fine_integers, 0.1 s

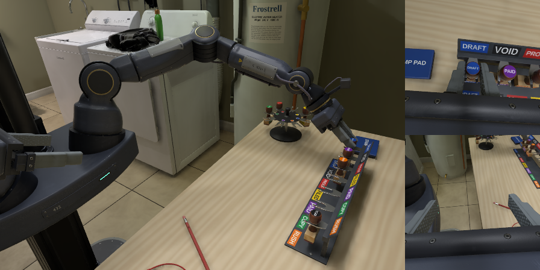R 294 -78 267, 12 88 -45, 99 -11 5, 110. L 708 491 90, 72 -2 -69, -3 -100 0, 22. Camera 745 -271 512, -50 71 -49, 83 55 -6
29361,-7811,26722,-16364,-15082,-10585,11000,70795,49062,9033,28788,-444,12259,2179

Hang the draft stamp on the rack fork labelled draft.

29365,-7802,26721,-16355,-15082,-10600,11000,70845,49031,8825,28788,-456,12278,3579
